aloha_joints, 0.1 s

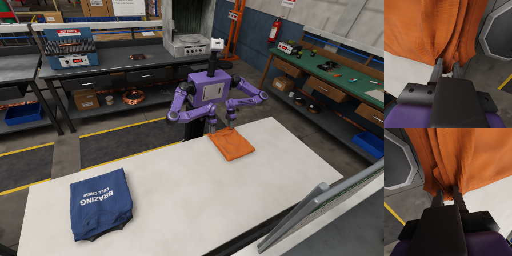R joints 70 43 86 141 -95 -114 45, 339 -86 861, 35 0 -94, 94 1 35, 26. L joints 63 48 92 144 5 117 144, 336 106 861, 35 0 -94, -94 -1 -35, 26. Torso joints 730. Base. Camera 1256 -774 1909, -65 35 -67, 41 91 7
[1.098, 0.836, 1.605, 2.506, 0.081, 2.041, 2.519, 0.28, 1.230, 0.748, 1.499, 2.458, -1.663, -1.990, 0.783, 0.28, 0.730, 0.000, 0.000, 0.000]

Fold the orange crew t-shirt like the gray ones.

[1.101, 0.831, 1.610, 2.506, 0.096, 2.051, 2.514, 0.28, 1.233, 0.752, 1.503, 2.462, -1.646, -1.986, 0.781, 0.28, 0.730, 0.000, 0.000, 0.000]
